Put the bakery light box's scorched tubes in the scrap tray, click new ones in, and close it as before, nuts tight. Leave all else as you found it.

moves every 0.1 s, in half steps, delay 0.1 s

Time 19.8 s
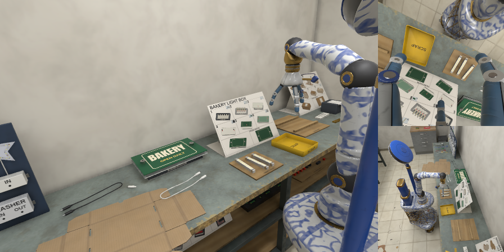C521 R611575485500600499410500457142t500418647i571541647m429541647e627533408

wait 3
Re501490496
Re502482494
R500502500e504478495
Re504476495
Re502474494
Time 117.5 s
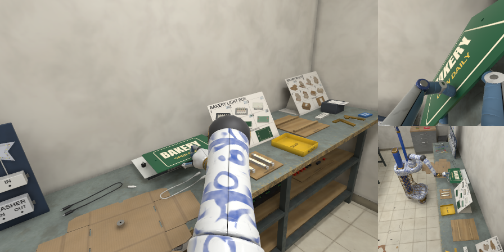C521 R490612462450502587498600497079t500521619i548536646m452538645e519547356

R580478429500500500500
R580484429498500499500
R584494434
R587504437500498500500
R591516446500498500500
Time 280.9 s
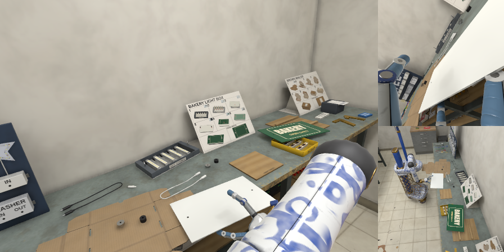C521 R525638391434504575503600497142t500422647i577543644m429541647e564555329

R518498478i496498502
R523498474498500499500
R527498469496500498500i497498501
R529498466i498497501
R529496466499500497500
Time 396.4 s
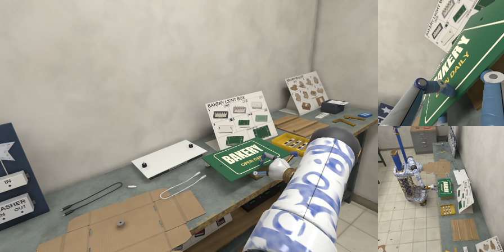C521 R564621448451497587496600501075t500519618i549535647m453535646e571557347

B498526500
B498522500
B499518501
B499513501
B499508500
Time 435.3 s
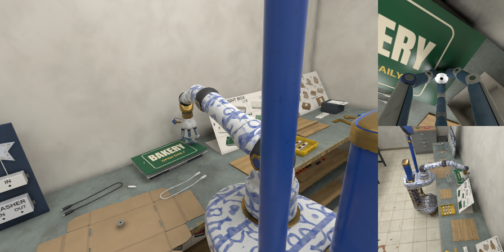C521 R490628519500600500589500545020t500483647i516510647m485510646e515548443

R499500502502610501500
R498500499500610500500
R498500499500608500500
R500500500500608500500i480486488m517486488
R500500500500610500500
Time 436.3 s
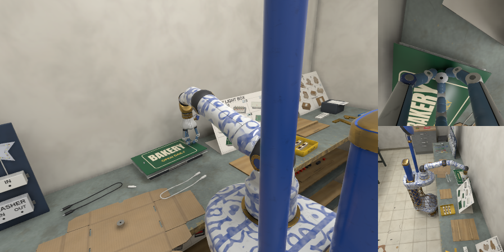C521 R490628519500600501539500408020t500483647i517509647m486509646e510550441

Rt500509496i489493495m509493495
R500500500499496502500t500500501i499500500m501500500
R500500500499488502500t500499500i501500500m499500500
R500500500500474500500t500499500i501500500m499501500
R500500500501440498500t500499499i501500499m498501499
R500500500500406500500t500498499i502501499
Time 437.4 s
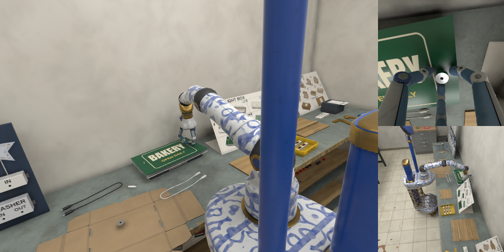C521 R490628519500600500600500502037t500474647i524514647m478513646e513548442

R500500500501388498500
R500500500501388498500
R500500500498390499500
R500498500498390499500
R500500500500388500500
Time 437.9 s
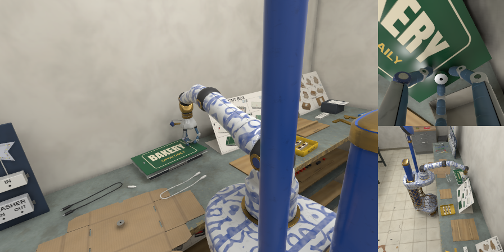C521 R490628519500600500547500588037t500473647i523513646m478513646e516548443

R500500500500388500500
R503500499501390498500
R500500500501388498500
R500498500499388497500
R500500500499390497500
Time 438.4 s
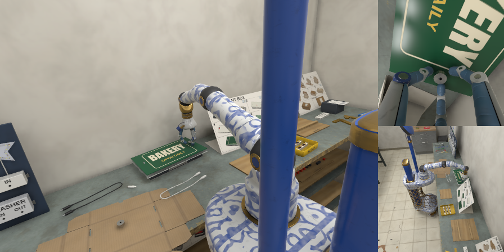C521 R489628519500600500445500583037t500473647i523513646m478513646e519548444

R501500498500390500500
R501498498500388500500
R500500500499388497500
R500500500499388497500
R500500500500388500500
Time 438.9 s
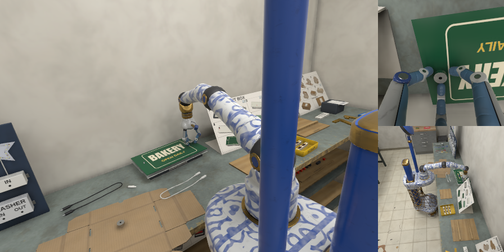C521 R490628519501600500400501492037t500473647i523513646m478513646e521548446

R502498501500390500500
R500500500501390498500
R500500500501388498500
R500498500500396500500
R500498500500436500500
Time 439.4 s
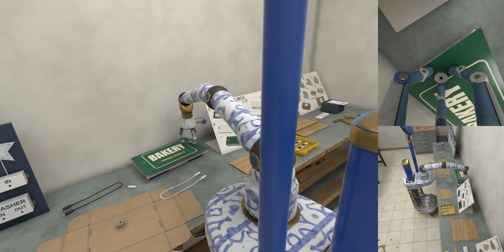C521 R490628519500600500458500409037t500473647i523513646m478513646e524548447

R500500500500478500500
hold
hold
Rt500504499i498499500m502498500
R500498500500502500500t500506499i496498500m504497500
Rt500506499i496498500
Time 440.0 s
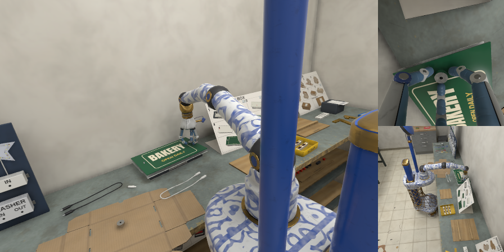C521 R490628519500600500475500403034t500476647i522513646m479512646e525549447

R500500500500502500500t500505500i496497500m504498500
R500500500500506500500t500504500i496497500m504498500
R500500500500510500500t500499500i496497500m504498500
R501500498500524500500i500500499m502499500
R501500498500544500500t500507497i492496496m507496496
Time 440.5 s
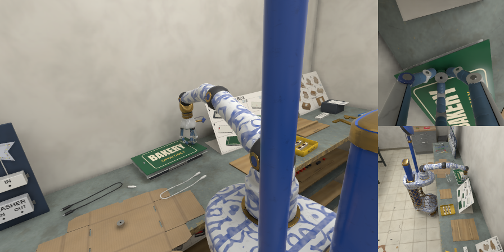C521 R490628519500600500469500405025t500479647i518510647m483510647e525549447

R500500500500572500500t500514494i485492492m514491492
R500500500500596500500t500518492i480489489m519488488
R498498499499606502500m518487489
R500498500501608503500m517487489
R500498500500610500500
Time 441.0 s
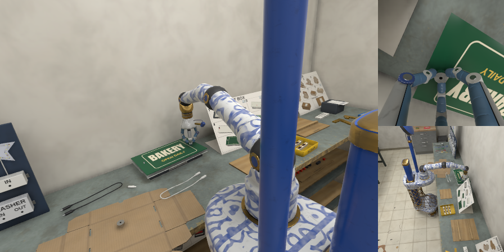C521 R490628519500600500410500457020t500481646i516509646m486510646e523548446

R498498499500610500500
R498500499499610502500
R499498497501608503500
R498498499500608500500
R498500499499610502500
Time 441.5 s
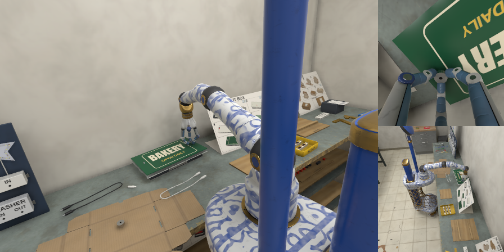C521 R490628519500600500412500547020t500481646i516509646m485509646e520548445

R498500499501610503500i483490490m517487489
R498498499502608501500
R498500499500608500500
R498500499499610502500
R498500499501610503500
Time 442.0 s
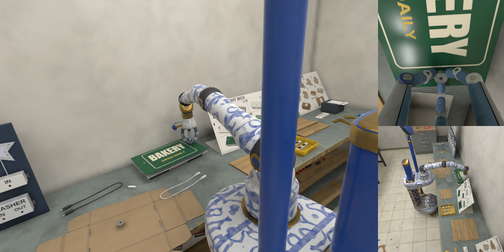C521 R490628519501600500496500600020t500481646i516509646m485509646e518549444

R498500499501608503500
R497500498500608500500m517486488
R497500498500608500500
R497500498501610503500
R498500499501610503500
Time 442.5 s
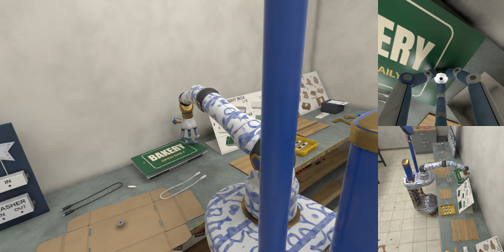C521 R490628519500600500589500545020t500482646i516510646m484509646e515549443

R498500499500608500500
R498500499500610500500
R498500499500610500500
R498500499499608502500
R498500499499608502500e483508493
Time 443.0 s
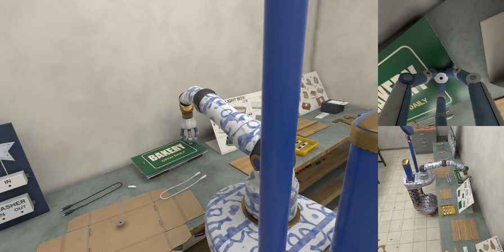C521 R490628519500600500589500454020t500482646i516509646m485509646e512549442

R498500499500602500500
R498500499500564500500
R498500499500522500500
Rm516486489
hold
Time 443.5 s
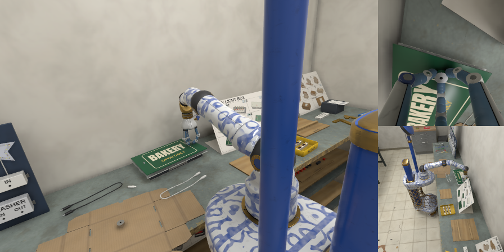C521 R490628519500600500538501408020t500482646i517509646m485509645e510550441

Rt500512495i486492493m512489493
R498500499500498500500t500504498i495497498m504496498
R498500499500496500500t500499500i501500500m500501500
R498500499500488500500t500499500i501501500m499501500
R500500500500474500500t500499500i501501500m498501500
R500500500500440500500t500498500i501501500m498501500
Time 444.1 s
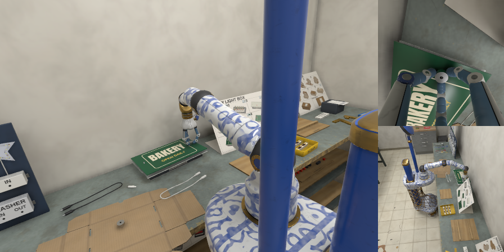C521 R490628519500600501544501410025t500480646i519511646m484510646e510550441

R500500500500406500500t500495500i503501500m496502500
R502500501500390500500i504502500m496502501
R502500501501388498500m496502501
R500498500501388498500i501501500
R500498500500390500500t500499500m498501500
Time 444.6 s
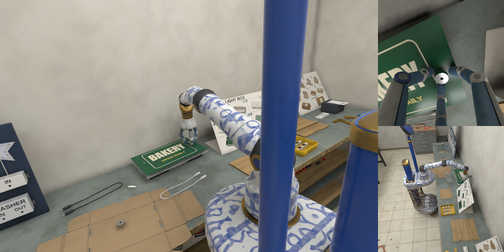C521 R490629519500600500595500470034t500475646i523513647m479512646e512549442

R502500501500390500500
R500500500501388498500
R500498500501388498500
R500498500498388499500
R502500501498390499500
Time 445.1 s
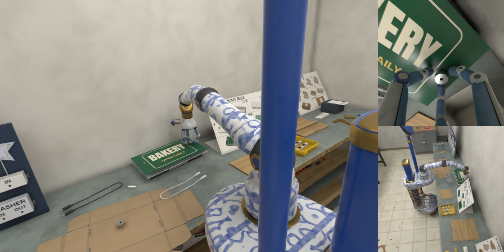C521 R490628519500600500564500576036t500474647i523513647m478513646e515548443

R503500499500390500500
R501498498500390500500
R498500499501388498500
R500502500501388498500
R500500500499390497500
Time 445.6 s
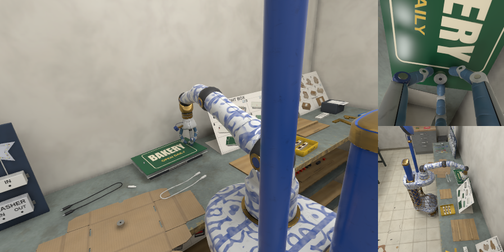C521 R489629519500600500464500593036t500474647i523513647m478513646e517548444

R500498500498390499500
R500500500498388499500
R502498501500388500500
R500498500501390498500
R500500500501390498500
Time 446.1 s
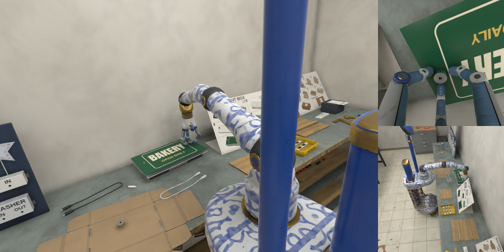C521 R490628519500600500401500515036t500474647i523513647m478513646e520549445

R500500500500388500500
R501500498500388500500
R501500498501390498500
R500498500501390498500
R500498500500396500500
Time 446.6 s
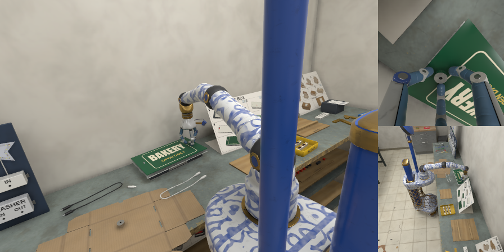C521 R490629519500600500431500428036t500474647i523513647m478513646e523548446

R500500500500436500500
R500500500500478500500
hold
hold
Rt500503500i498499500m502499500
Rt500505500i496498500m504498500
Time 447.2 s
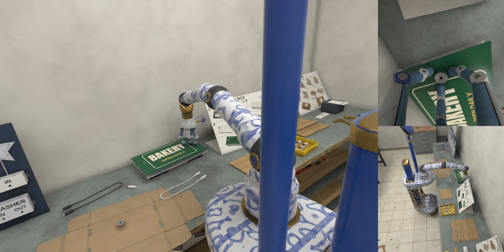C521 R490629519500600500474500403036t500474647i523513647m478513646e525548447

R500500500500502500500t500505500i496498500m504498500
Rt500505500i496497500m504498500
R500498500500504500500t500505500i496497500m504497500
R500498500500510500500t500505500i496497500m504497500
R500500500500526500500t500499500i499500500m504497500
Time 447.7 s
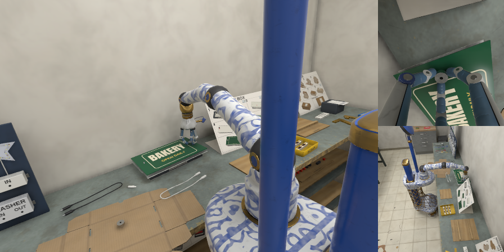C521 R490628519500600500472500404024t500481647i518510647m483510647e524548447

R499500497500544500500t500504498i494497497m504497498
R501500498500572500500t500509496i488494494m510494495
R500500500500596500500t500515493i483491491m515491491
R500500500500606500500t500515493i483491491m515491491
R498500499499608502500
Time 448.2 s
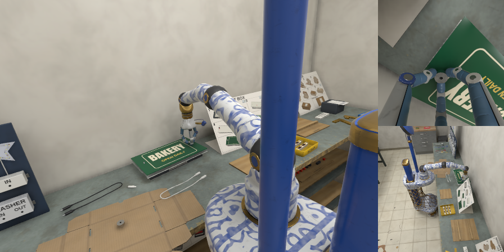C521 R490629519501600500420501440021t500482647i517509646m485509646e523548446

R499498497499608502500
R499498497499610502500
R498500499500610500500
R498500499500610500500
R498498499501610503500
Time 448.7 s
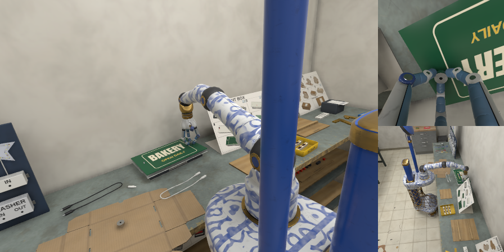C521 R490629519501600500404501529020t500482647i516509646m484509646e520549445

R498498499501608503500
R498500499500608500500
R498500499500610500500i486490492m516492491
R498498499501610503500
R498498499501608503500
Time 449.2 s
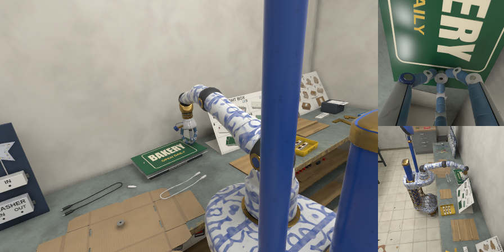C521 R490629519500600500487501599021t500482646i516509646m484509646e517549444

R497500501499610502500
R497500501500610500500
R497500501502608501500
R498500499502608501500
R498500499499610502500
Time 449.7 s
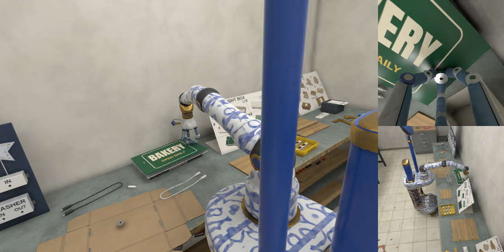C521 R490629519500600500579500561021t500482646i517509646m484510646e515549443

R497500501499610502500t500513494i484491491m515489491
R497500501500610500500
R499500502500610500500
R500500500502608501500t500512494i483492491m513487491
R500500500502610501500
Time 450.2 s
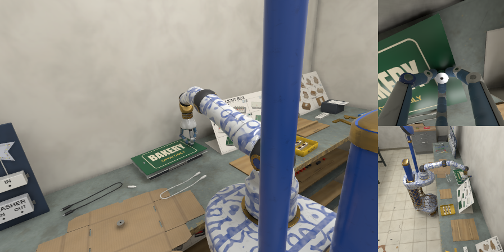C521 R490629519500600500593500463021t500483646i518508647m486511646e513550442

R500500500500610500500i481494491
R500500500500602500500i479497491
R500500500500564500500i478498491m511486493
hold
R501500498500504500500i478500491m510484492
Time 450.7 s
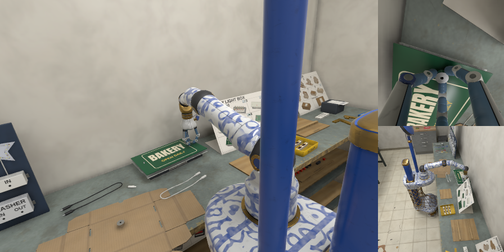C521 R490629519500600501538501407021t500483646i520505646m487511646e510550441

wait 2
Rt500510496i486496494m508489494
Rt500503498i494499498m503496498
Rt500499500i501500500m499500500
Rt500499500i501501500m499501500
Rt500499500i501502500m498501500
R500496500500498500500t500498500i501502500m498501500
R500478500500494500500t500494500i504504500m495502500
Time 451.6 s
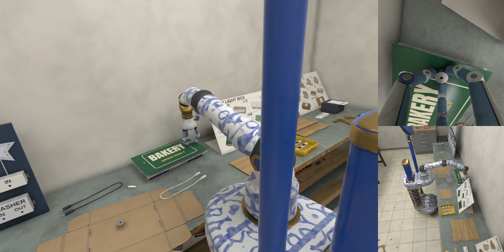C521 R490629519500600501537501407025t500480647i521507646m485512646e510550441

R497456498500484500500t500493500i504505500m494502501
R484442491500454500500t500495500i502504500m494501501
R468436484500424500500i500503500
R443438470500406500500
R419444457500398500500
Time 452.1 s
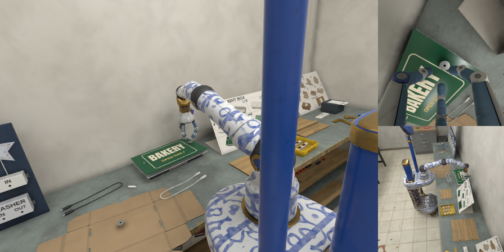C521 R486617517499600501566501425037t500473647i524513647m478513647e510544439

R402456445501396498500m499500500
R396468437499398497500
R395478430498398499500
R398488424500396500500
R401496419500396500500
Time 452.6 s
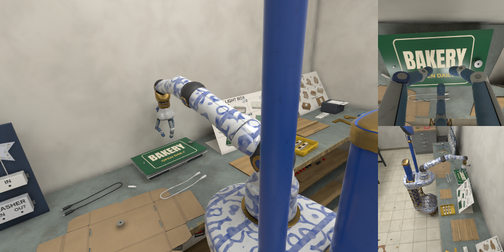C521 R460606502500600500599500513038t500473647i524513647m477513647e501539431

R406500415500396500500
R412506412500398500500
R415510406500396500500
R421514400498396499500e468490450
R428520395498396499500
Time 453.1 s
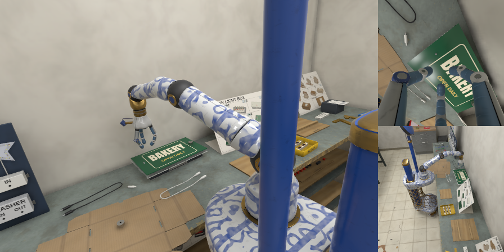C521 R437607480500600500551500586038t500473647i524513647m477513647e491535419

R440524391500396500500
R451524387500396500500
R460528383498396499500
R468532381498396499500
R480534381500396500500
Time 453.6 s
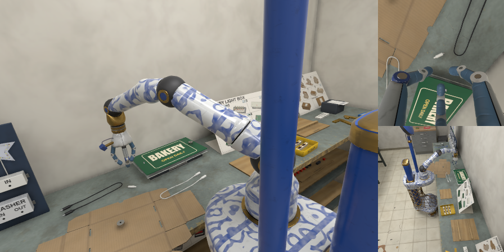C521 R419614447500600500447500585038t500473647i524513647m477513647e485529406

R494536380500398500500
R506538379500396500500
R514538382498396499500
R521536388498396499500
R527534396501396498500
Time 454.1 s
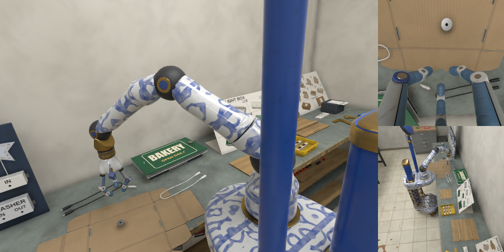C521 R418624414500600500400500501038t500473647i524513647m477513647e487521396

R530530409501396498500
R529526424498404499500
R517514457498440499500
hold
R500500500500498500500
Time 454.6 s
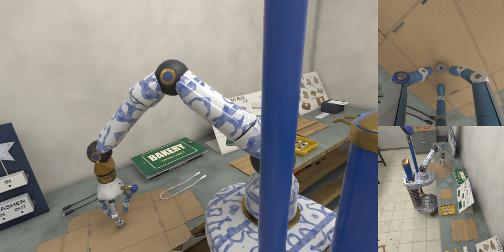C521 R425632392500600500434501425038t500473647i524513647m477513647e488517393

hold
hold
R501516503
R499532502
R499534502
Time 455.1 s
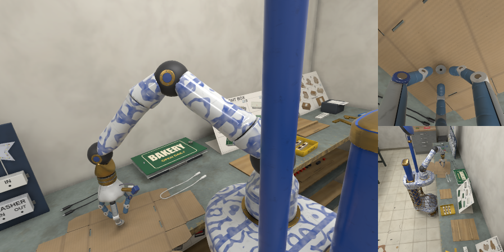C521 R425634392501600500435501424038t500473647i524513647m477513647e488518393

R499532502
R500526500
R500520500
R500510500
hold
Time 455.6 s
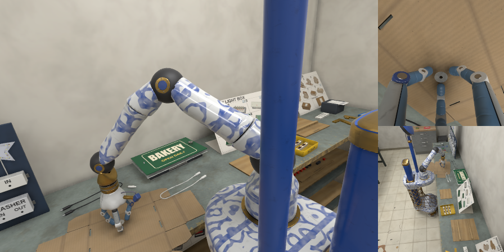C521 R425641392501600500435501424038t500473647i524513647m477513647e484522394

hold
Rt500503500i497499500m503499500
Rt500505500i496498500m505498500
Rt500505500i496498500m504497500
Rt500505500i496498500m504497500
Rt500505500i496498500m504497500
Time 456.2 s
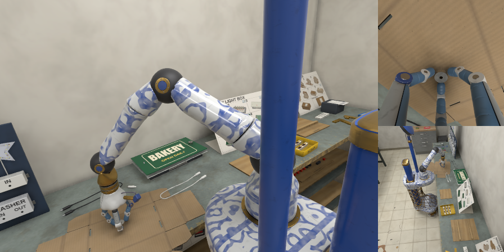C521 R425642392500600500435501424029t500478647i520512647m481511647e484523394

Rt500505500i496498500m505498500
Rt500499500i498499500m505497500
Rt500502498i497498498m503498498
Rt500506497i492495496m507496496
Rt500510496i489493494m510495494
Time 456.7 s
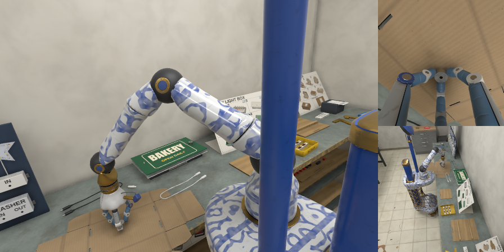C521 R425641392500600500435501424024t500480647i518510647m484509647e484523394

R502496501500498500500m511495495
R501476507500490500500
R499456518500480500500m510494495
R494448543500466500500
R490450570501456498500
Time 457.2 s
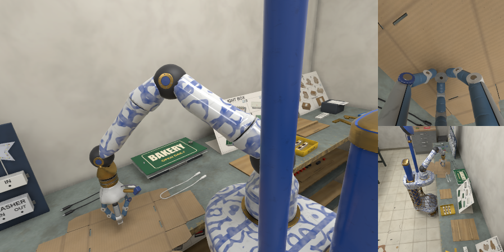C521 R425635395500600500444500417021t500481646i517510646m484509646e487520395

R492456596499450497500
R494464613498448499500
R496470622500448500500
R501476625502448501500
R506480625501448498500
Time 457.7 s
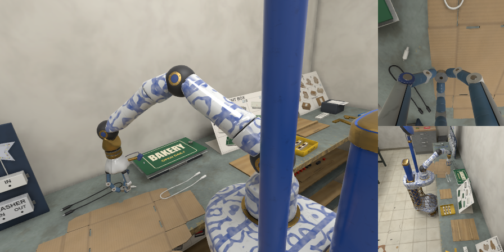C521 R422625424501600500488500401021t500481646i517510646m484509646e493523410

R511482628501446498500
R514486627502446501500
R517488624502446501500
R522490620502444501500
R521492610502444501500
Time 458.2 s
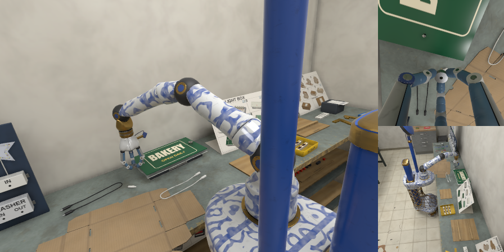C521 R426621459501600500539499408021t500481646i517510646m484509646e497535425

R521494594503444499500
R518496574503446499500
R510498540500466500500
R502498513
R500500500503498499500
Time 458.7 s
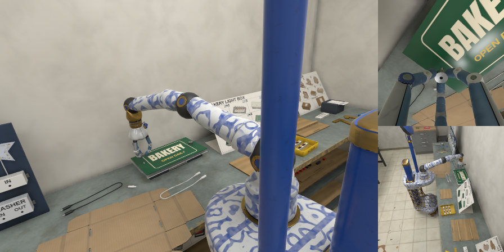C521 R430620478500600499573499432021t500481646i517510646m484509646e496549431

hold
R500498500
hold
hold
hold
R499514493
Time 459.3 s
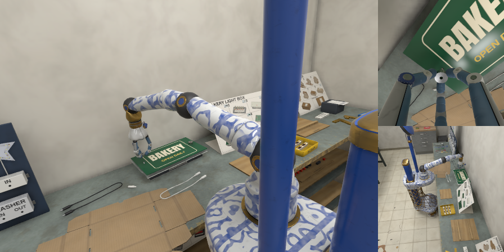C521 R430619478501600500573500432021t500481646i517510646m484509646e496548431

R501530487
R501530489
R500522496
R499514497
R500506500
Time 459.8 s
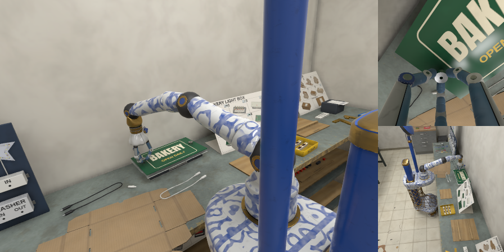C521 R430626476501600500573500432021t500481646i517510646m484509646e497548432

hold
R497500501
R499502502
R502502501
R504500500i491492496
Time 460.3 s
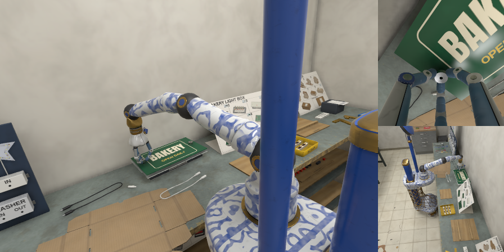C521 R430627476501600500573500432021t500481646i517510646m484508646e497549432

R503502499
R501502498
R500500496
R499500497
R498500499i489493495
